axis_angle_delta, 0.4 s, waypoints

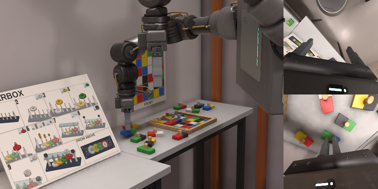R 484 -447 39, 0 0 -100, -6 100 0, 12. L 383 64 330, 0 0 -100, 0 100 0, 110. Base. Camera 414 1119 539, 1 -97 -23, -100 0 -3

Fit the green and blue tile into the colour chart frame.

right position: -3.6 -1.2 3.7; rotation: 0.00 -0.01 1.00 16.4; gripper: 0.0
left position: 0.0 0.0 0.0
base: 0.0 0.0 0.0
